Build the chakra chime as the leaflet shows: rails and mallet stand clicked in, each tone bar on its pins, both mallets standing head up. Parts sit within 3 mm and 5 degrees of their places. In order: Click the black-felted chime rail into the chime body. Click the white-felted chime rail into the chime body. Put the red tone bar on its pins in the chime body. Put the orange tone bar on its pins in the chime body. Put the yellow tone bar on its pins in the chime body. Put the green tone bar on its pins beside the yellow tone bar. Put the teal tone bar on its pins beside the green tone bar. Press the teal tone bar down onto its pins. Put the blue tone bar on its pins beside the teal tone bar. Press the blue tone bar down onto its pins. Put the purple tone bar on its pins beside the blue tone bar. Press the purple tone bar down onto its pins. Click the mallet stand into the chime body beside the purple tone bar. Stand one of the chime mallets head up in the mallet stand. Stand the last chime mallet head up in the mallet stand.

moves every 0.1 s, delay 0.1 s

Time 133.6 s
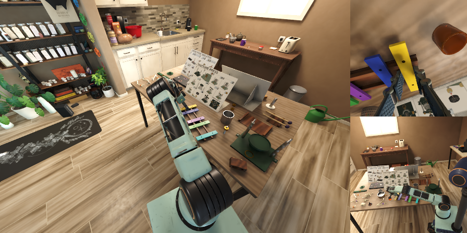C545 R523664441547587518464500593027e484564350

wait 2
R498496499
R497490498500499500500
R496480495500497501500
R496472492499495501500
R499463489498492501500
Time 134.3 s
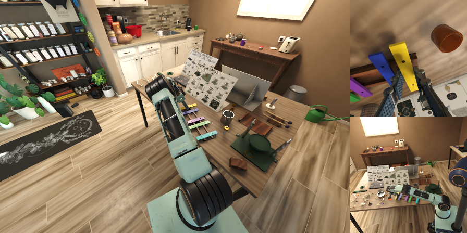C545 R522660440546587519462500592027e483560348

R504457486497490502500
R510455482496489503500
R514457480496488502500
R518459479497488502500
R520460477497488502500
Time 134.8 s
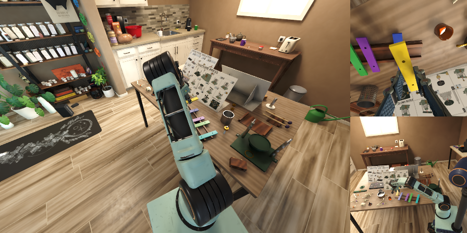C545 R525637432538589524444502583027e488536337

R522461476497487502500
R523462476498487502500
R524463476498487502500
R525463475498487502500
R526463474498487501500
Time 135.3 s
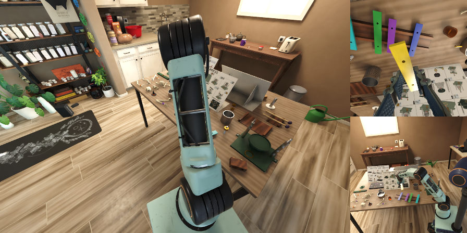C545 R536616419528592529425502566027e503515320

R527464474499488501500
R526466475499488501500
R526466475499487501500
R524469477499488501500
R520475481499490501500
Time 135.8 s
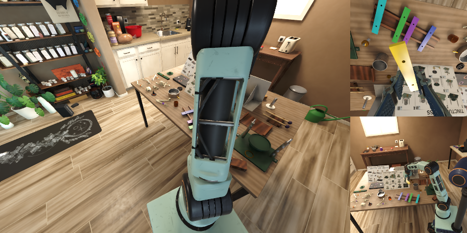C545 R552595404517593534410500543027e517503298

R515483487500493501500
R510489492500496500500
R504494496
hold
R500500500
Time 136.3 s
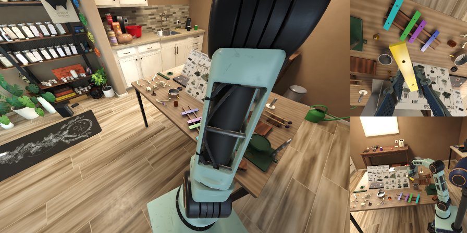C545 R558588398512593535406499535027e519502293

hold
hold
hold
B497500503
B488500512
B476500524
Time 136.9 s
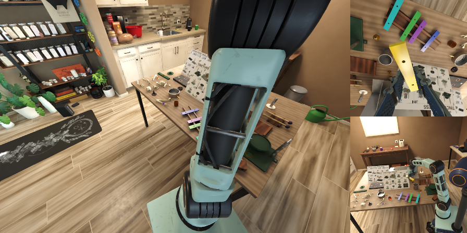C545 R558588398513593535406500535027e519502294

B464499537
B455499547
B446498556
B441498561
B437497566
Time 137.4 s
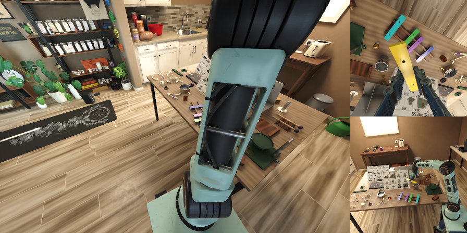C545 R558588398513593535406500535027e519502296

B437497566
B439497564
B443498559
B449498553
B459499544
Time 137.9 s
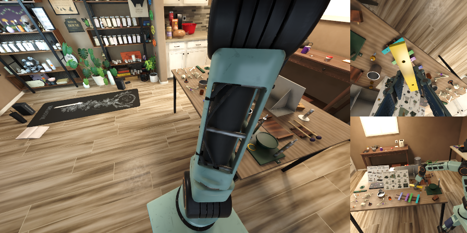C545 R558587398513593535406500535027e519502294

B468499535
B479500522
B491500510
B496498505
B492495508
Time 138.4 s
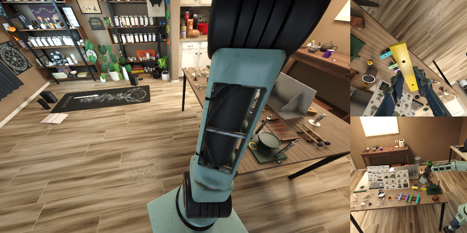C545 R558588398513593535406499535027e519502294

B484491516
B476487525
B469483532
B463479537
B457475543
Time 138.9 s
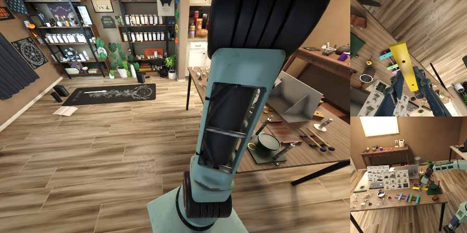C545 R558588398513593535406500535027e518502295

B453473549
B450470554
B447468557
B444466559
B442464561
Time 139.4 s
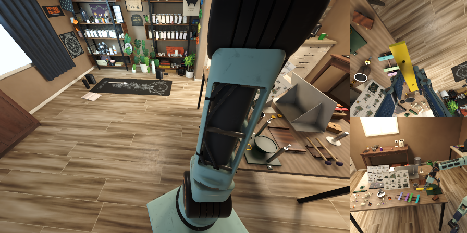C545 R558588398513593535406500535027e519502293

B441464562
B441464563
B441464563
B443465560
B444466559
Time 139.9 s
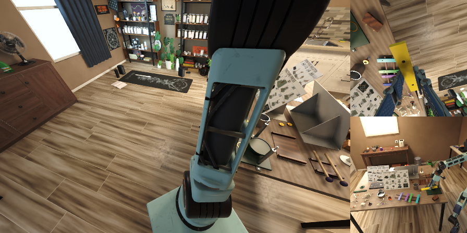C545 R558588398513593535406500535027e519502293

B447469556
B452472551
B456474547
B461477541
B467480535
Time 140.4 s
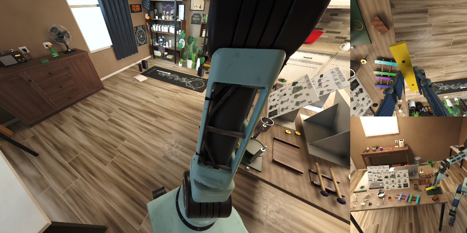C545 R558588398513593535406500535027e519502294

B473484529
B479489522
B486493514
B494497506
B497498501
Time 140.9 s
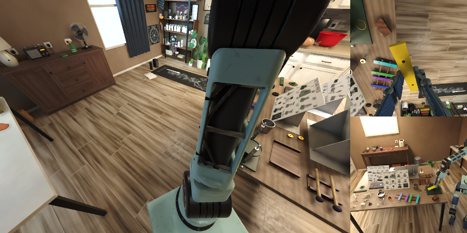C545 R558588398512593535406499535027e519502294

B494497500
B487493500
B481489500
B475486501
B469483501
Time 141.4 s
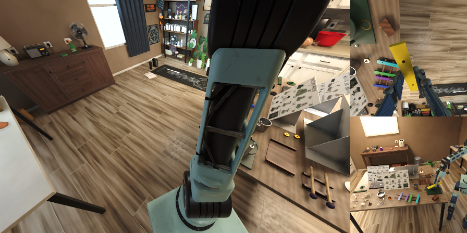C545 R558588398513593535406500535027e519502293

B464481501
B459478501
B455476502
B451473502
B448471501
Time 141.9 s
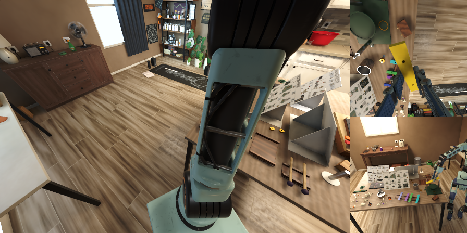C545 R558588398513593535406500535027e517502295

B444469501
B442468502
B441468502
B438467502
B438466501
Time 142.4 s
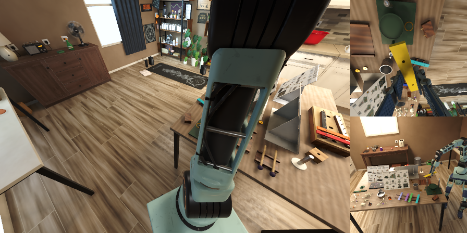C545 R558588398513593535406500535027e519502293

B437465501
B438466502
B439467502
B440468502
B442468502
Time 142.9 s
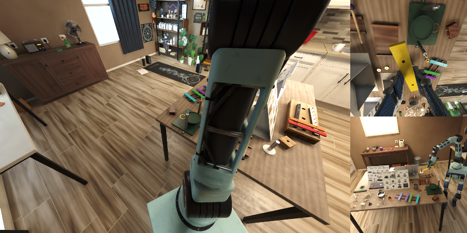C545 R558588398512593535406500535027e516502296

B445469502
B448471501
B451474501
B455476501
B460478501
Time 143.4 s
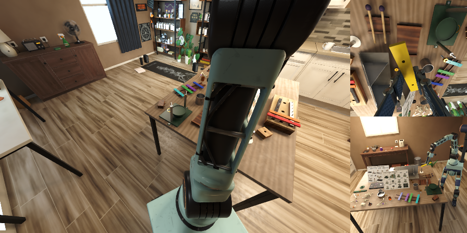C545 R558588398512593535406499535027e517502295

B466481501
B470484501
B475487501
B482490500
B488493500
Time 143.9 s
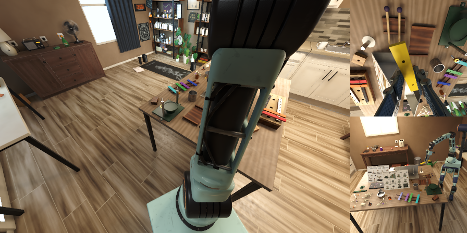C545 R558588398512593535406499535027e518502294

B494496500
B496498501
B493497504
B486493508
B479488512
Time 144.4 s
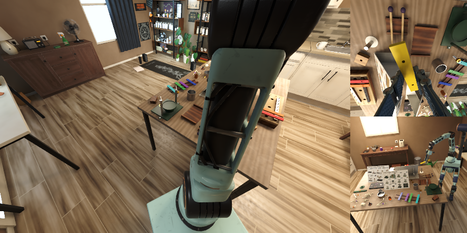C545 R558588398513593535406500535027e519502293

B472484515
B465480518
B459477522
B454474525
B451472527
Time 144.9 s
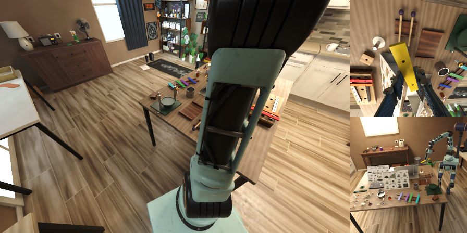C545 R558588398513593535406500535027e519502294

B447469529
B443467531
B441466532
B440465533
B440465534
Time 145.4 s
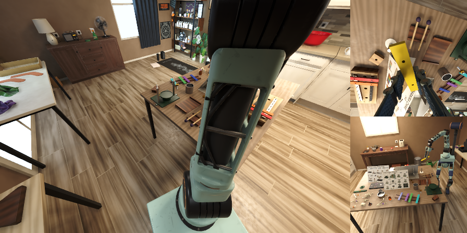C545 R558588398513593535406500535027e519502294

B440465533
B442466532
B444467531
B447469529
B451472527
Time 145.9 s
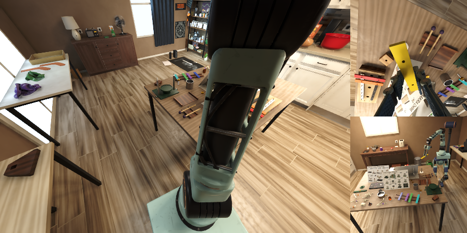C545 R558588398513593535406500535027e519502294

B456475525
B461478522
B466481518
B472484515
B479488511
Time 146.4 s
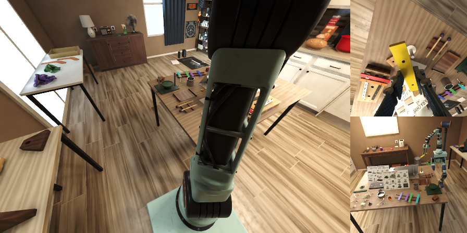C545 R558588398512593535406499535027e519502294

B487493507
B494497504
B498498501
B499494501
B498489502
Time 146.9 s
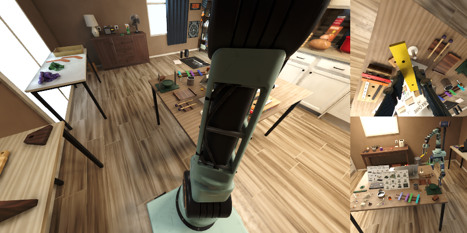C545 R558588398513593535406500535027e519502293

B496483503
B495478503
B494474504
B493471505
B493469506
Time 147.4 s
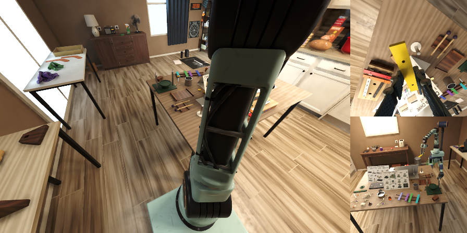C545 R558588398513593535406500535027e518502293

B493466506
B492465506
B492464506
B493465506
B493465505
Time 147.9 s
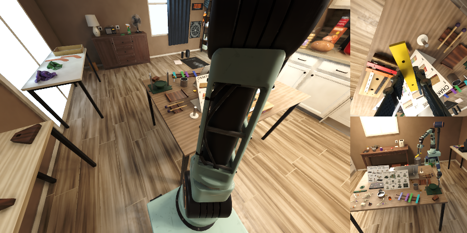C545 R558588398512593535406500535027e517502293

B493467505
B493470505
B494474505
B495478504
B496482503
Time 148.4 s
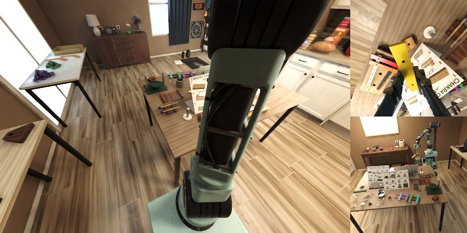C545 R558588398512593535406499535027e518502293

B497487502
B499492501
hold
hold
hold
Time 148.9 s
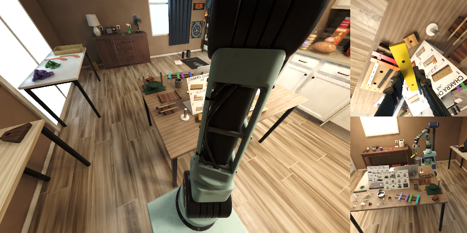C545 R558588398512593535406499535027e519502293

hold
R501500500
R505504502500498500500
R511508504500496500500
R519515506501493501500
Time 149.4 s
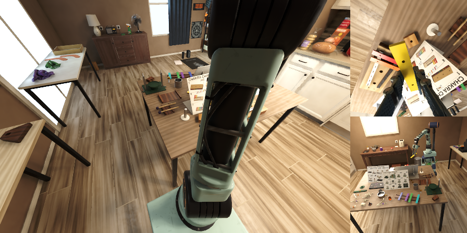C545 R559589399512593535406500533027e519502294

R527521508501490501500
R535527511502488500500
R540531513502487500500
R541533513502486500500
R541533513503485500500
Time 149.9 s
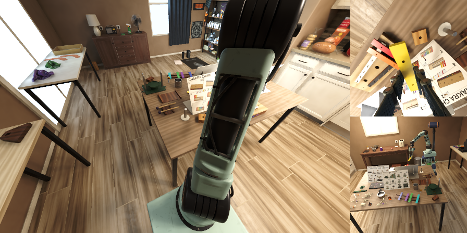C545 R577603404503592538401498512027e528507306

R539533513504486500500
R540534512504486500500
R539535512504486500500
R538536513504486500500
R536537512504486500500
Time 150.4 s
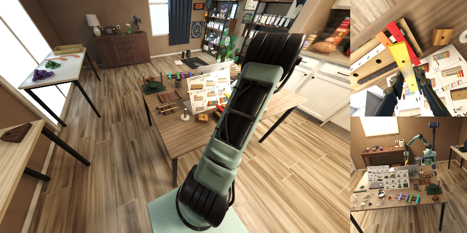C545 R598622411490590543401497484027e549522320

R534537511505486499500
R529535510505488499500
R523532508504490500500
R515524505503493500500
R509515503502496499500
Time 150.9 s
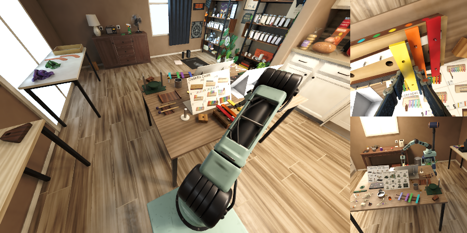C545 R614641416480587545408498462027e570544327

R503506501501498499500
hold
hold
hold
R500501501
R500503502
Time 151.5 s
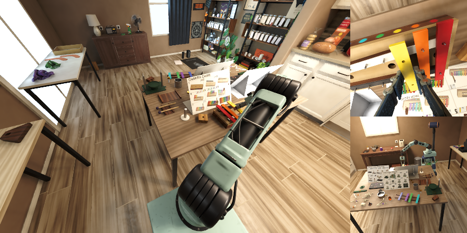C545 R616644417479586546409500459027e573549327

R499506502499500501500
R499508502
R500509501500501500500
R500508500
R500507500
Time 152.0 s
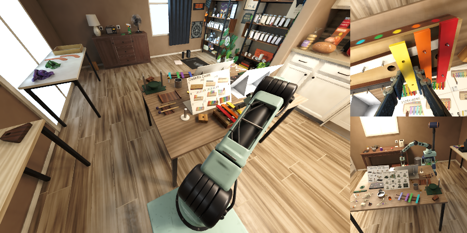C545 R615648418479587545408499460027e574552329

R500505500
R500503500
R500500500
hold
hold
R500500500500500500510
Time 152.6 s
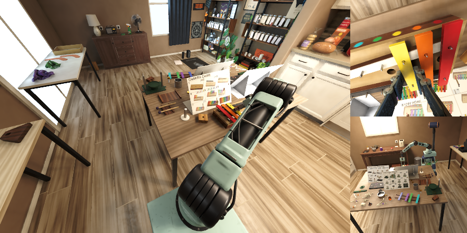C545 R615650418479587545408499460027e574553329

R500500500500500500507
hold
hold
R500498500
R500494500
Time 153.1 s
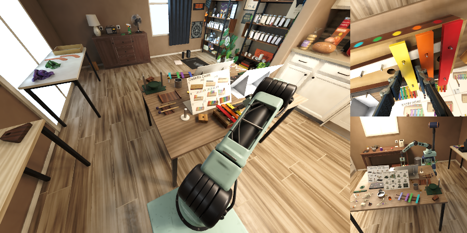C545 R616650418479587545408499460037e574553329

R500486499
R500478497500501500500
R501469495500503500500
R502461492499504500500
R503457489499504500500
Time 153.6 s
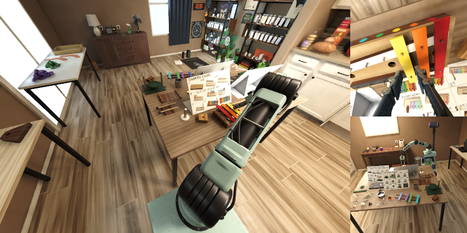C545 R616640417480586546408499462034e572547326

R504456487500505500500
R504459487500505500500
R503464487500504500500
R503472490500503500500
R502481493499502500500
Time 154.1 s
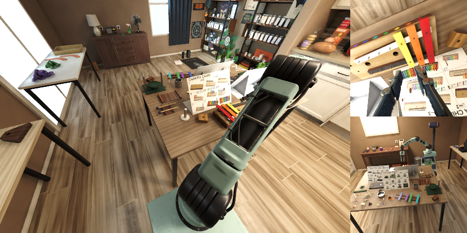C545 R618616410485587548404500471034e566531318

R502489496499502500500
hold
hold
hold
B500502501
B501506505
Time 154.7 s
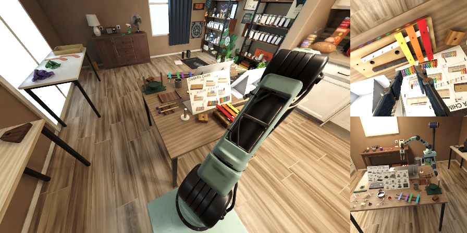C545 R618612408486587547404499473034e565530318

B503512510
B504518515
B505523520
B506528524
B507531526
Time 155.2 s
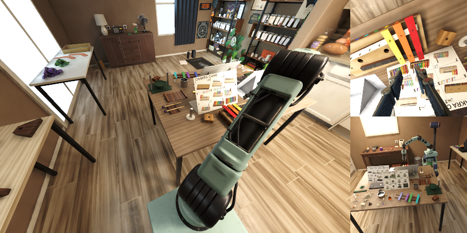C545 R618612408486587547404499473034e565530318

B507533527
B507534529
B507534529
B506533528
B506530526
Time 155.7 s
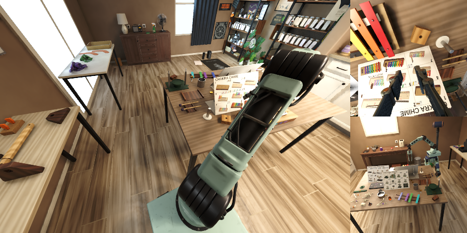C545 R618612408486587547404499473034e562530318

B506527523
R500500500 B505522519
B503517514
B502511509
B502505504
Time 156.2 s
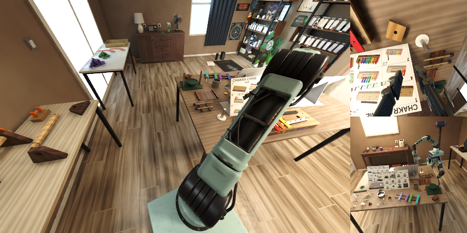C545 R618612408486587547404500473034e565529317

B505503501
B514505500
B526509500
B537513500
B546516501
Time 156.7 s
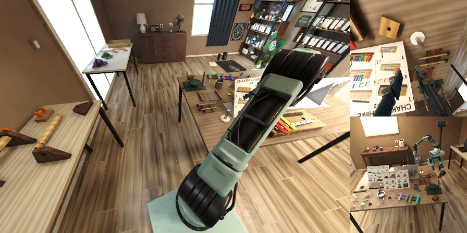C545 R618612408486587548404499473034e563530319

B553519501
B557520500
B560521500
B560521501
B556520501
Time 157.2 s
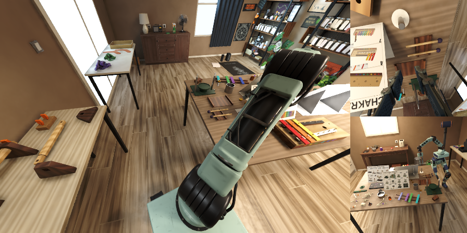C545 R618612408486587547404499473034e565530317

B550518500
B544515500
B535512500
B524509500
B513505500
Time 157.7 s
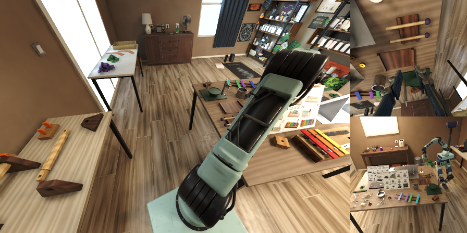C545 R618612408486587547404499473034e565530317

B505500500
B505497499
B512495497
B520493494
B527490493
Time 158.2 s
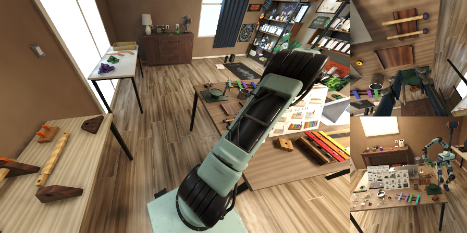C545 R618612408486587548404499473034e564529318

B534487491
B539485490
B544483488
B549481487
B553479486
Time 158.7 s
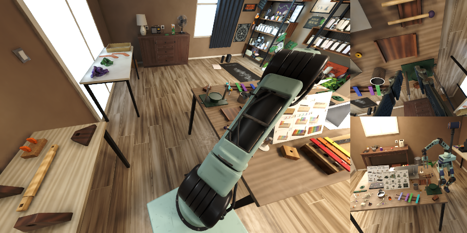C545 R618612408486587547404499473034e565530318

B556477485
B559476484
B563475484
B564475483
B565474483
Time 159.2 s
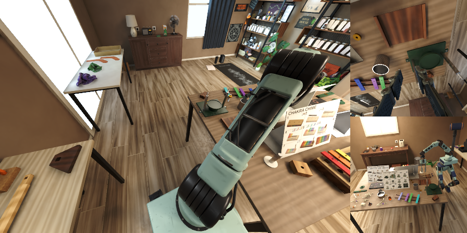C545 R618612408486587547404499473034e565530321

B566474483
B565474483
B564474482
B563475483
B560476484
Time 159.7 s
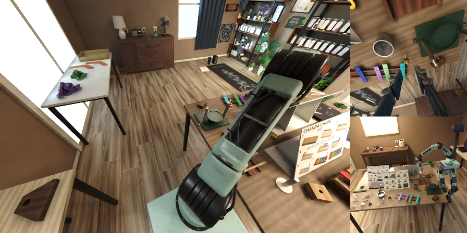C545 R618612408486587547404499473034e565530321

B558477485
B554479486
B550480487
B545482488
B540484489
